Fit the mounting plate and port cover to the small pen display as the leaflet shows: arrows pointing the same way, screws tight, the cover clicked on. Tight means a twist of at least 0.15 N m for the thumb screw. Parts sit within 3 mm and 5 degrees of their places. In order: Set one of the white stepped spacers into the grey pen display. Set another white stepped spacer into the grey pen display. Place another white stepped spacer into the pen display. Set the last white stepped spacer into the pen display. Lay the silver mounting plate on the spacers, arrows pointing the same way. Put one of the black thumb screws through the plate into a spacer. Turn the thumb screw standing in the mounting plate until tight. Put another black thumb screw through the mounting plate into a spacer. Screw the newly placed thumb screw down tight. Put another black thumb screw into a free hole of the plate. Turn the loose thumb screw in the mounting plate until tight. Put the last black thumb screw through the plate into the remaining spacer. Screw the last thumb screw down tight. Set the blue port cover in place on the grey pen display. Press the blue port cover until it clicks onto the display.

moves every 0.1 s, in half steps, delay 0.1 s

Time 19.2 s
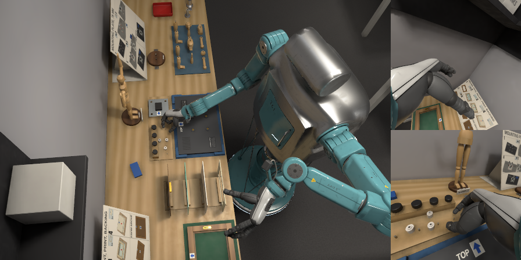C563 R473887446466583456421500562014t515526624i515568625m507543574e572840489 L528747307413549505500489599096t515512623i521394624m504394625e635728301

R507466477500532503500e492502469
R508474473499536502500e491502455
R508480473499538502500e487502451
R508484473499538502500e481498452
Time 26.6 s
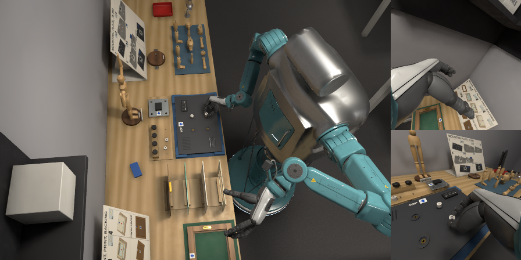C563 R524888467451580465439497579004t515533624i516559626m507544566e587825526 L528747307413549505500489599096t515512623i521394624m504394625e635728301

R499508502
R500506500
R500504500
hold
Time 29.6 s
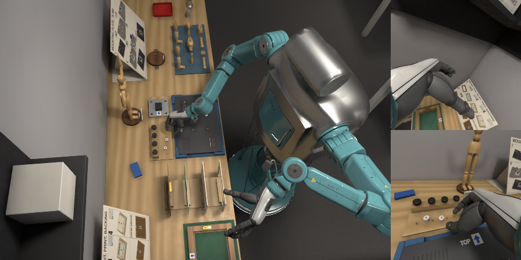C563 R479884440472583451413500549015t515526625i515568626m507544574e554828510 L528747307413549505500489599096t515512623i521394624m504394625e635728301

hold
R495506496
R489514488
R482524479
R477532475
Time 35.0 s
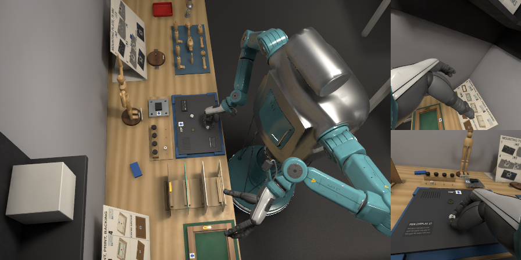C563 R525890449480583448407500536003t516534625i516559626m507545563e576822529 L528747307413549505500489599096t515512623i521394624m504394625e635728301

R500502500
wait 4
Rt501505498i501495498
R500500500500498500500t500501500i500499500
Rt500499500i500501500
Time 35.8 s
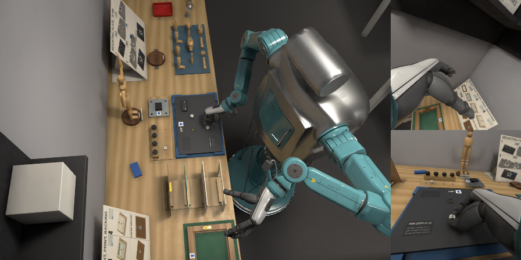C563 R525890449480583448406500535004t516534625i516560626m507545563e576822529 L528747307413549505500489599096t515512623i521394624m504394625e635728301

R500496500t500498500i500501500
R500488500t500498500i500502500
R497478500t500497500i499503500
R483466493500502500500t500493500i499507500m500499504
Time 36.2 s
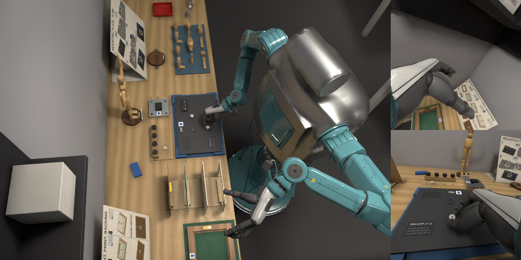C563 R525888449480583448406500535008t516531625i516562626m507545562e576821530 L528747307413549505500489599096t515512623i521394624m504394625e635728301

R461460484500504500500t500494500
R434468472499506502500m500499508e460512478
R414482464m500500505
R407494461497504500500m499500504
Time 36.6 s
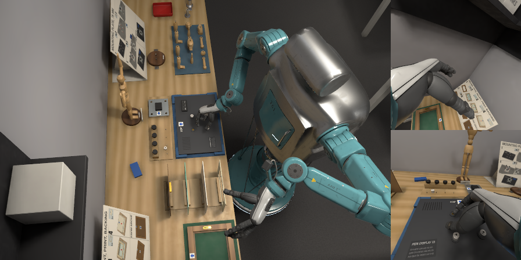C563 R513882444478583448407499538015t516525625i515568626m507544570e568823526 L528747307413549505500489599096t515512623i521394624m504394625e635728301

R405498462497504500500m499500502
R407504461497504500500m500500502e451520446
R407508461499504502500m500500502e450516442
R408512462499504502500m500500502e452514439
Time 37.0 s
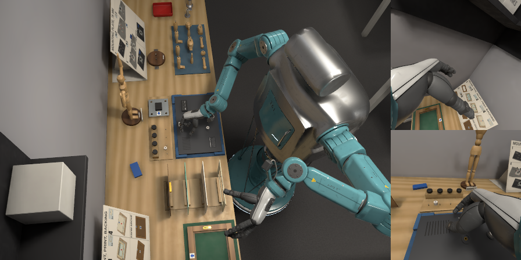C563 R493882436477582447408500540016t516525625i515569626m506544572e558827515 L528747307413549505500489599096t515512623i521394624m504394625e635728301

R414512464497504500500m500500502e458512439
R434510472e467508452
R458508481500502500500e478504467
R480506493
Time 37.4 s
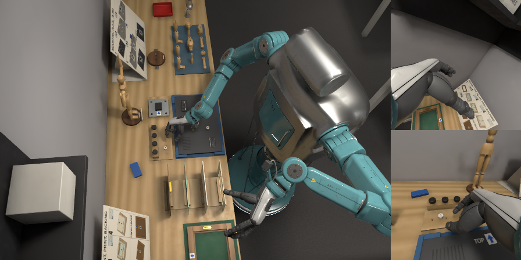C563 R478885430476581447409500542016t516525625i515569626m506544574e551829505 L527747307413549505500489599096t515512623i521394624m504394625e635728301

hold
hold
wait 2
R497506495
R492512488
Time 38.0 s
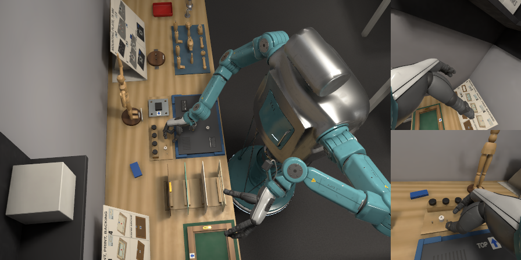C563 R477885430476581447409500542016t516525625i515569626m506544574e551829503 L528747307413549505500489599096t515512623i521394624m504394625e635728301

R483522477
R477530472
R480532472
R484526475
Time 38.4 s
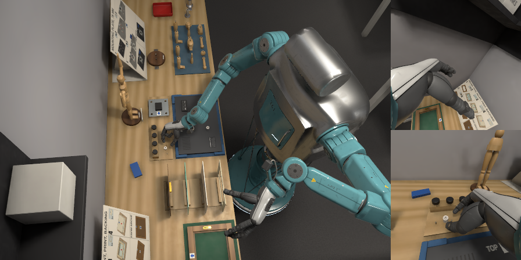C563 R474890425476581447409500542016t516525625i515569626m506544574e549831495 L528747307413549505500489599096t515512623i521394624m504394625e635728301

R490518484
R494510492
hold
R500502500
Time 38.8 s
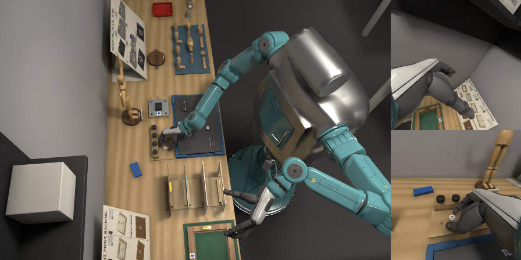C563 R472893422476581447409500542016t516525625i515569626m506544574e548832492 L528747307413549505500489599096t515512623i521394624m504394625e635728301

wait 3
Rt499506500i500493500
hold
Rt500506500i501493500
Rt500506500i501492500
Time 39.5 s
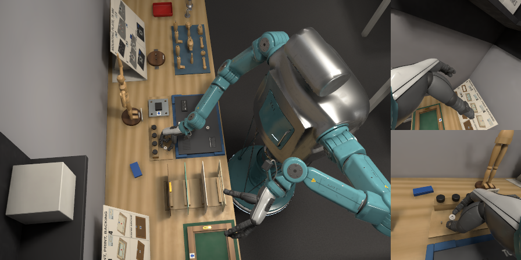C563 R472894422476581447409500542008t515530625i515563626m506544574e548832492 L528747307413549505500489599096t515512623i521394624m504394625e635728301

Rt500505500i501493500
Rt500501499i500495499
Rt501505498i501494497
Rt501510497i502491497m500500497
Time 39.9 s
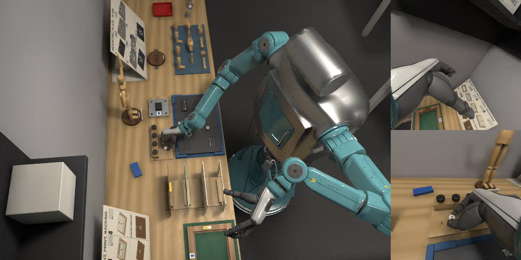C563 R472894422476581447409500542004t515531625i516558626m506544574e548832492 L528747307413549505500489599096t515512623i521394624m504394625e635728301

Rt501513496i502490496
Rm500500497
R500496500i501489496m500500497
R500490500m500500497
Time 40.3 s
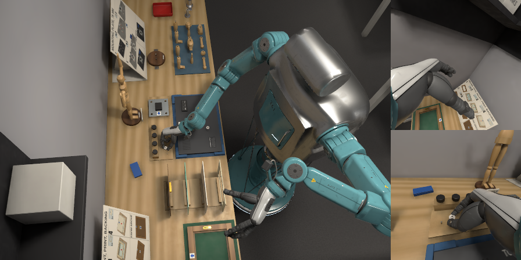C563 R472894422476581447409500542002t515533624i516558626m506544571e548832492 L528747307413549505500489599096t515512623i521394624m504394625e635728301

R500482500m500500497
R500476500
R508466507m500500497e497492524
R524456518e504490544
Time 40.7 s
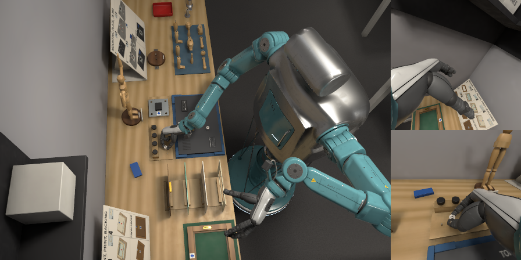C563 R472889422475581447409500542003t515533624i516558626m507544568e548831494 L528747307413549505500489599096t515512623i521394624m504394625e635728301

R545460534e519492560
R563476547m500500497e534494567
R574492555499502502500e544492571
R577498557
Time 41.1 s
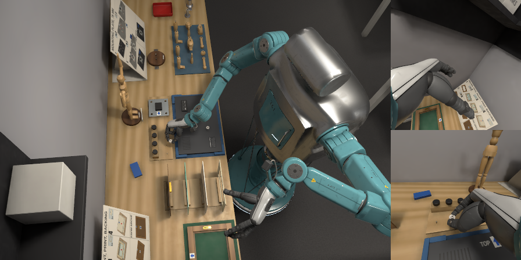C563 R482883430475581447409500543003t515533624i516558626m507544564e554829508 L528747307413549505500489599096t515512623i521394624m504394625e635728301

R577502557
R577504557
R573510553e542480555
R563518547
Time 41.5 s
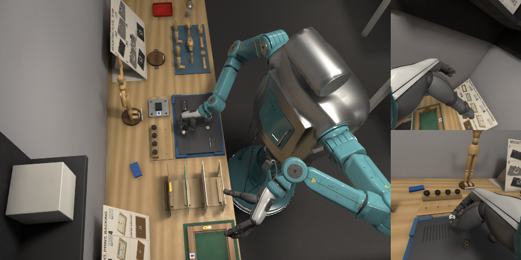C563 R499883442474581447410500543003t515533624i516558626m507544563e565826521 L528747307413549505500489599096t515512623i521394624m504394625e635728301

R545522534
R524522515
R507516504501502498500
R500508500
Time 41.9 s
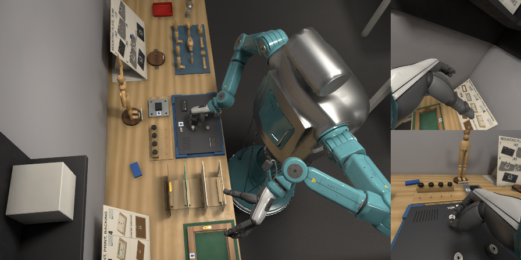C563 R507887447474581447410500543003t515533624i516558626m507544563e569825524 L528747307413549505500489599096t515512623i521394624m504394625e635728301

hold
hold
hold
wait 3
R500506500
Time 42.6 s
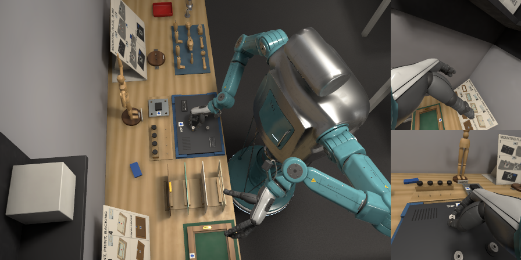C563 R506888447474581448410500544003t515533624i516558626m507544563e569825524 L528747307413549505500489599096t515512623i521394624m504394625e635728301

R500512500500500503500
R500512500
R500508500502500501500
R500506500
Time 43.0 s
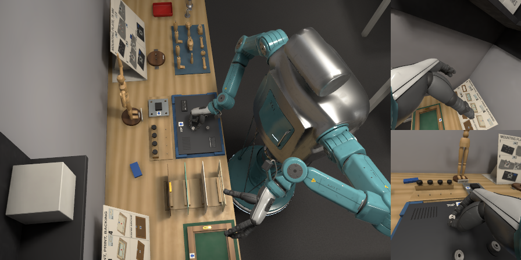C563 R506890447473581448410499544003t515533624i516558626m507544563e570826523 L528747307413549505500489599096t515512623i521394624m504394625e635728301

R500504500
R500502500
hold
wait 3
R500500500500498500500t500505499i501494499
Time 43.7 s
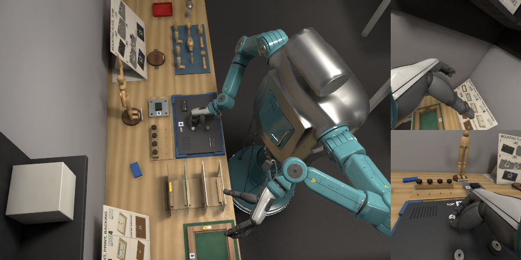C563 R506890447473581448410499544003t515533624i516558626m507544563e570826523 L528747307413549505500489599096t515512623i521394624m504394625e635728301

R500500500500496500500t500499500i500499500
Ri500501500
R500496500t500498500i500501500
R500488500t500498500i500502500
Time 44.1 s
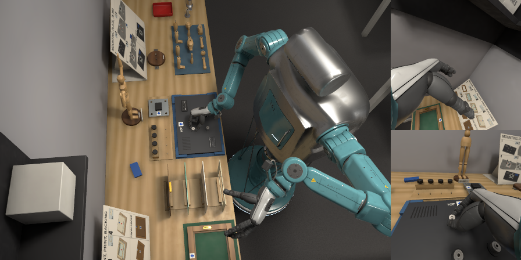C563 R506890447474581448409499542006t515531624i516560626m507544563e570826523 L528747307413549505500489599096t515512623i521394624m504394625e635728301

R497480503t500498500i499503500
R487468512500498500500t500492500i499509499m500501503
R472458526500492500500t500487500i499514499m500499504e468460536
R452464548500484500500t500485500i500516500m500497506e455438548
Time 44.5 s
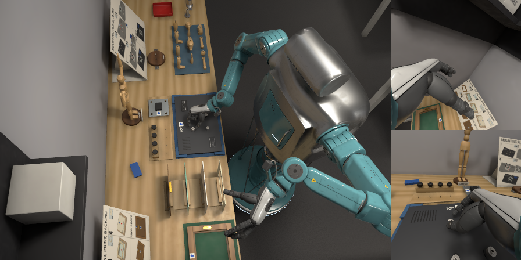C563 R504884450476581447409499540017t515524625i515568625m507544566e567821528 L528747307413549505500489599096t515512623i521394624m504394625e635729301

R436476564500478500500t500490500i500511500m500499506e452426551
R429486571500476500500m500501506e455424543
R427490571501474498500
R428494573500474497500m499501503
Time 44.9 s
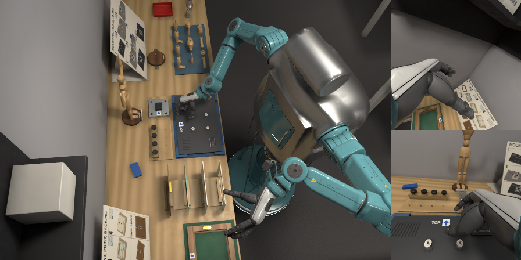C563 R490880464485582444403499524032t515514624i515579625m507543573e557806537 L528747307413549505500489599096t515512623i521394624m504394625e635728301

R428498573500474497500
R429502571500474500500m500500501
R428504570500474500500
R431506570500476500500
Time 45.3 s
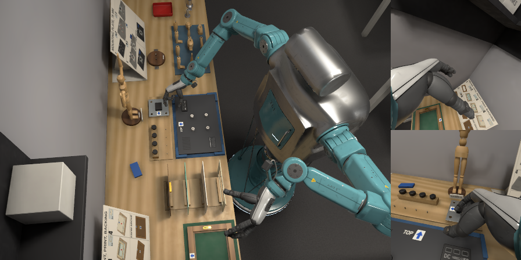C563 R476881478497582443400500505032t515514624i515579625m506544574e548797537 L528747307413549505500489599096t515512623i521394624m504394625e635728301

R433504567500478500500
R449504551501482498500
R467502532501488498500
R484502515
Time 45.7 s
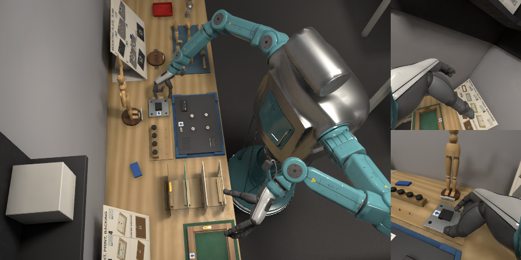C563 R466881490505582443400500492032t515514624i515579625m506544574e539795531 L527747307413549505500489599096t515512623i521394624m504394625e635728301

R496502505
hold
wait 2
R495506493
R490512484
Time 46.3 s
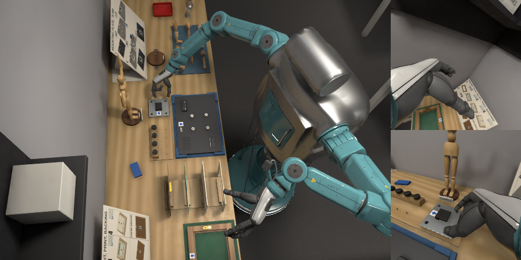C563 R465882490505582443400500492032t515514624i515579625m506544574e538796530 L528747307413549505500489599096t515512623i521394624m504394625e635728301

R484522470
R481528462
R483530461
R490528469
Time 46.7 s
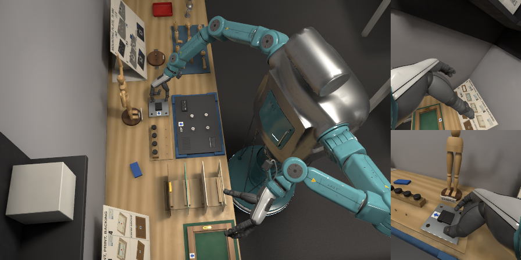C563 R462886484505582443400500492032t515514624i515579625m506544574e535801524 L528747307413549505500489599096t515512623i521394624m504394625e635728301

R496520480
R499512489
R501506496
hold
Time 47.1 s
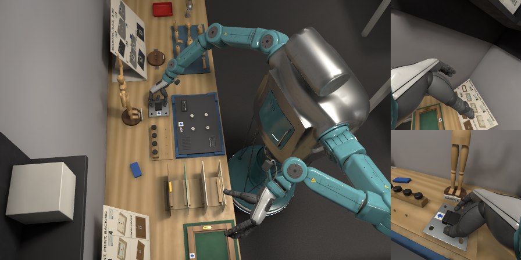C563 R461890480505582443400500492032t515514624i515579625m506544574e534804521 L528747307413549505500489599096t515512623i521394624m504394625e635728301

hold
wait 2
Rt500505500i500495500
hold
Rt500505500i500495500
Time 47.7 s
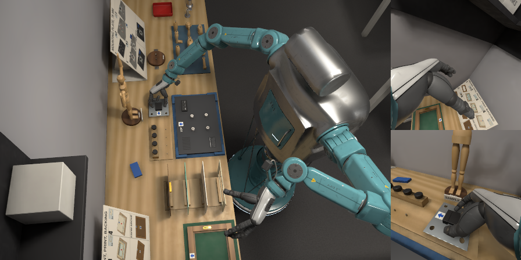C563 R461890480505582443400500492028t515517625i515576625m506544574e534804521 L528747307413549505500489599096t515512623i521394624m504394625e635728301

Rt500504500i500495500
Rt500504500i500495500
Rt500504500i500495500
Rt500505500i500499500
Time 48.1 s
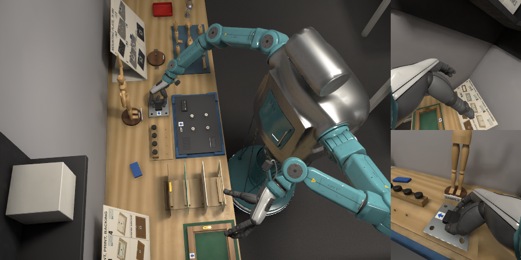C563 R461890480505582443400500492021t515521625i515571626m506544574e534804521 L528747307413549505500489599096t515512623i521394624m504394625e635728301

Rt500505500i500501500
Rt500504499i501494499
Rt501510498i502486497m500500497
Rt501516495i503479494
Rt501519495i502479494m500500497
R500496500t501520494i502480494m500500497
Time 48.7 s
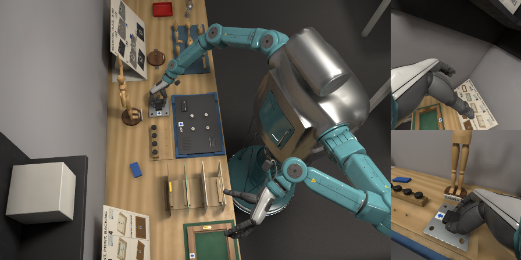C563 R461890480505582443400500492018t515524624i516569625m507544572e534804521 L528747307413549505500489599096t515512623i521394624m504394625e635728301

R500490500t502520495m500500497
R500482500m500500497
R500476500m500500497
R505466497500506500500
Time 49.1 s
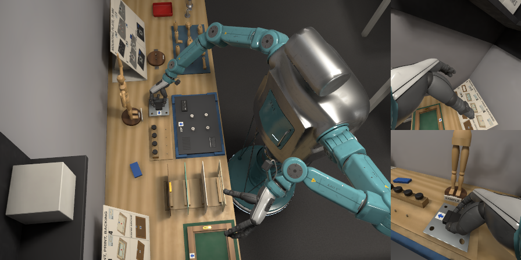C563 R461888480505582443400500492017t515524624i515569625m507544568e534801523 L528747307413549505500489599096t515512623i521394624m504394625e635728301

R519456493500516500500m500500497
R535460488499526502500
R544478483500532500500m500500497
R547492480500534500500e547514531
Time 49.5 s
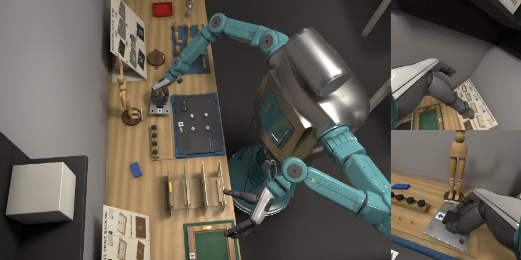C563 R466881478496582443400500506018t515524624i515569625m507544565e541797532 L528747307413549505500489599096t515512623i521394624m504394625e635728301

R547496480500536500500
R547496480499536502500m500501499
R547498480498536499500
R547498480498536499500
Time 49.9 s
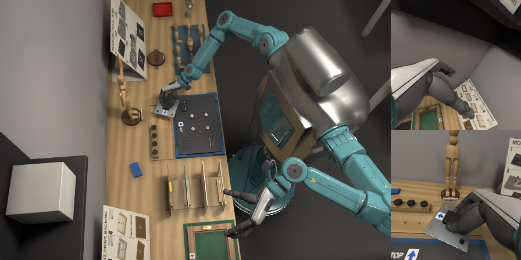C563 R475880474482582446405500531018t515524624i515569625m507544563e549800536 L528747307413549505500489599096t515512623i521394624m504394625e635728301

R547500480500536500500
R547500480500538500500
R548500478500538500500
R548500478500536500500
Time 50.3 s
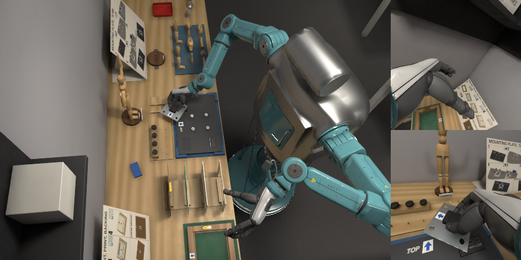C563 R484879470468582452417500556018t515524624i515569625m507545563e553807534 L528747307413549505500489599096t515512623i521394624m504394625e635728301

R548502478500536500500
R545502479500536500500e515550465
R545502479500536500500e514550459
R545502479500536500500e518552455
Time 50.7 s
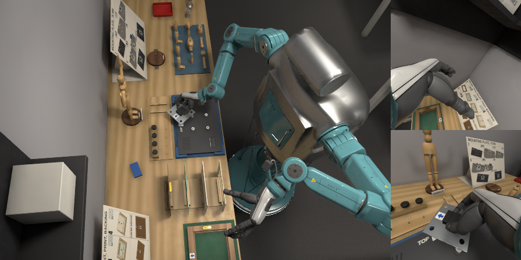C563 R493880466457582462434500575018t515524624i515569625m507545563e557817527 L528747307413549505500489599096t515512623i521394624m504394625e635728301

R547502477501538498500e524554449
R547502477501538498500e529556443
R545502476502536501500e541556438
R545504479502536501500e550554434
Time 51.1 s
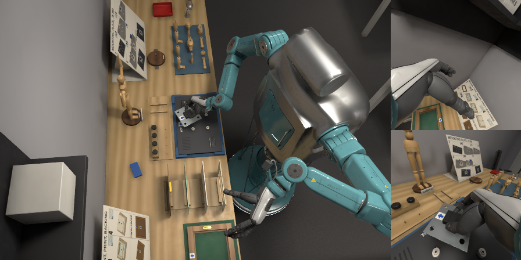C563 R503880462449582475457500590018t515524624i515569625m507545563e563829516 L528747307413549505500489599096t515512623i521394624m504394625e635728301

R545504479500536500500e554550430
R545504479500536500500e556544427
R544508477500536500500e555536426
R534512482500530500500e546526436
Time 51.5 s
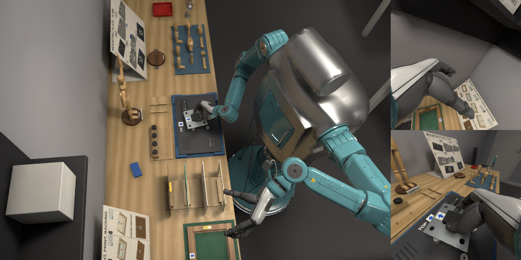C563 R512881458444582489481500598018t515524624i515569625m507545563e574838501 L528747307413549505500489599096t515512623i521394624m504394625e635728301

R519518490500516500500e533516460
R508516497500506500500e519506482
R503508500
hold
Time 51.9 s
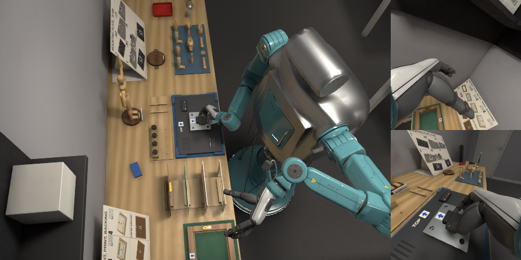C563 R515884456443582495492500600018t515524624i515569625m507545563e579840495 L528747307413549505500489599096t515512623i521394624m504394625e635728301

hold
hold
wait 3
R500500503500498503500
R500502503e516502500
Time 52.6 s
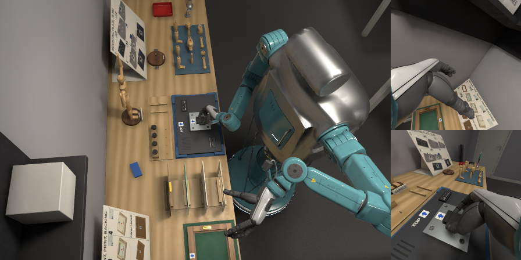C563 R515884456442582495492500600018t515524624i515569625m507545563e579840496 L528747307413549505500489599096t515512623i521394624m504394625e635728301

R500504503e520504496
R500504500e518502492
R500504500e515502492
R503504500e515502492
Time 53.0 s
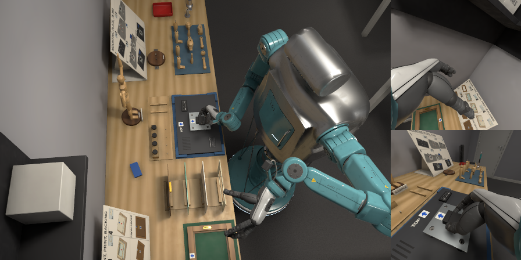C563 R515885457442581495491500600018t515524624i515569625m507545563e582840494 L528747307413549505500489599096t515512623i521394624m504394625e635728301

R502506501e515502492
R500506500e515502492
hold
hold
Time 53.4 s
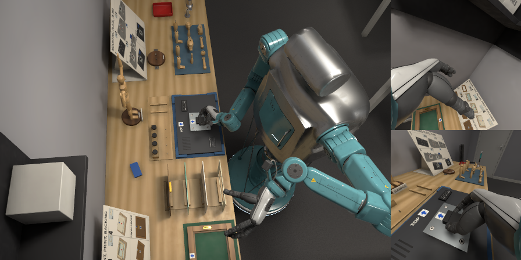C563 R515886457442581495491500600018t515524624i515569625m507545563e585841493 L528747307413549505500489599096t515512623i521394624m504394625e635728301

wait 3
R500496500
R500492500e512500495
R500490500e518500492
R500490500e516500490
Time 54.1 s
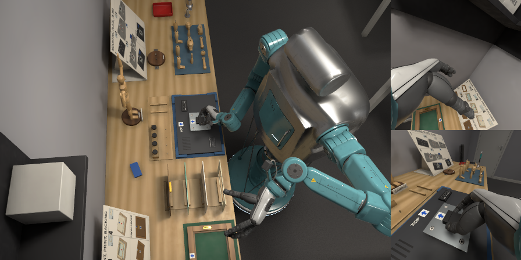C563 R515885457442581495491500600018t515524624i515569625m507545563e587841492 L527747307413549505500489599096t515512623i521394624m504394625e635728301

R500492500e510500495
hold
hold
hold
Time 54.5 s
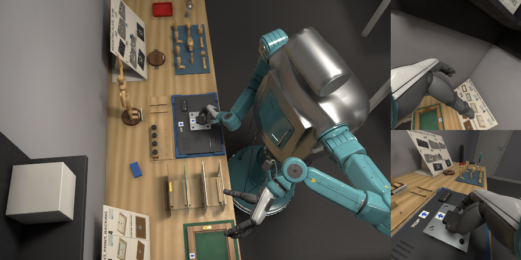C563 R515884457442581495491500600018t515524624i515569625m507545563e588841491 L528747307413549505500489599096t515512623i521394624m504394625e635728301

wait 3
R500502500
R501506498500498503500
R501506498t501520495
R502506501
R499506502
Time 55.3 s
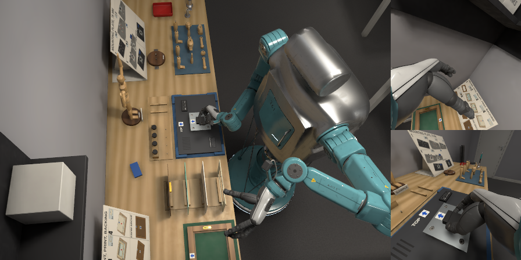C563 R516885457441581494490500600018t515524624i515569625m507545563e588841492 L528747307413549505500489599096t515512623i521394624m504394625e635728301

R500506500
hold
hold
hold
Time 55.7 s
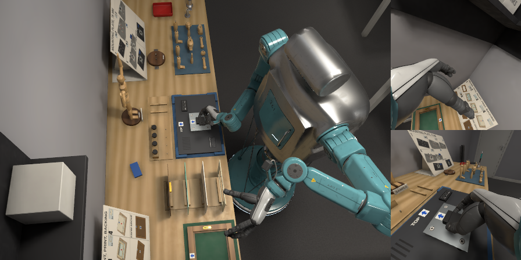C563 R516886457441581494490500600018t515524624i515569625m507545563e588841491 L528747307413549505500489599096t515512623i521394624m504394625e635728301

hold
R500500500
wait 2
R500500500500498500500t501510498i502490498
Rt500501500i500499500
Rt500499500i500501500
R500496500t500498500i500501500
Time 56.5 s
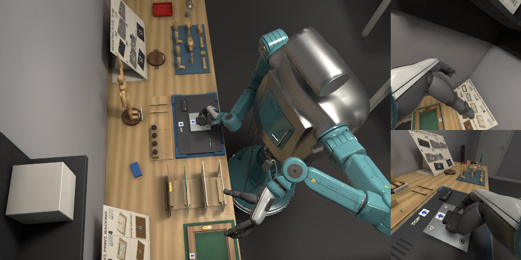C563 R516886457441581494490500599020t515522625i514570625m507545563e589841492 L528747307413549505500489599096t515512623i521394624m504394625e635728301

R500488500t500498500i500502500
R497476500t500498500i500502500
R487466499503492497500t500495500i500506500m500499504
R474464499507482492500i500504500m500499506e485500508
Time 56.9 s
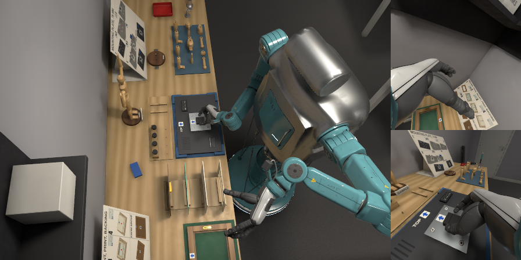C563 R515882456442581493488500599024t515520625i514574625m507544563e588841492 L528747307413549505500489599096t515512623i521394624m504394625e635728301

R462472498511474491500t500497500m500500506e483500507
R456484496512470492500m500500506
R453492496512466492500i501501500m500500506
R453494496512464489500
